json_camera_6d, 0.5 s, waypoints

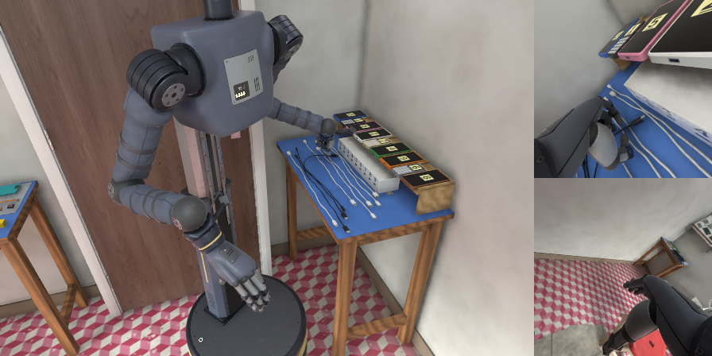R -53 253 815, 5 84 54, 87 23 -43, 96, tips 15 -12 123, 21 106 124, 4 106 125, -13 107 122, -28 104 102. L 279 -112 1631, 7 79 61, -10 61 -78, 10, tips 17 -29 106, 18 -65 108, 7 -43 74, -10 -40 66, -21 -39 60. Base. Camera 830, -5 -84 -54
{"right": {"position": [-0.053, 0.253, 0.815], "rotation": [0.482, -0.495, 0.723, 0.875, 0.225, -0.429], "gripper": 0.096, "thumb": [0.015, -0.012, 0.123], "index": [0.021, 0.106, 0.124], "middle": [0.004, 0.106, 0.125], "ring": [-0.013, 0.107, 0.122], "little": [-0.028, 0.104, 0.102]}, "left": {"position": [0.279, -0.112, 1.631], "rotation": [0.993, 0.007, -0.116, -0.096, 0.612, -0.785], "gripper": 0.010, "thumb": [0.017, -0.029, 0.106], "index": [0.018, -0.065, 0.108], "middle": [0.007, -0.043, 0.074], "ring": [-0.010, -0.040, 0.066], "little": [-0.021, -0.039, 0.060]}, "base": [0.000, 0.000, 0.000]}

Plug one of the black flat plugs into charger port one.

{"right": {"position": [-0.054, 0.253, 0.815], "rotation": [0.482, -0.495, 0.723, 0.875, 0.225, -0.429], "gripper": 0.096, "thumb": [0.015, -0.012, 0.123], "index": [0.021, 0.106, 0.124], "middle": [0.004, 0.106, 0.125], "ring": [-0.013, 0.107, 0.122], "little": [-0.028, 0.104, 0.102]}, "left": {"position": [0.297, -0.104, 1.636], "rotation": [0.979, 0.071, -0.193, -0.195, 0.613, -0.766], "gripper": 0.003, "thumb": [0.017, -0.033, 0.106], "index": [0.018, -0.060, 0.108], "middle": [0.007, -0.043, 0.074], "ring": [-0.010, -0.040, 0.066], "little": [-0.021, -0.039, 0.060]}, "base": [0.000, 0.000, 0.000]}
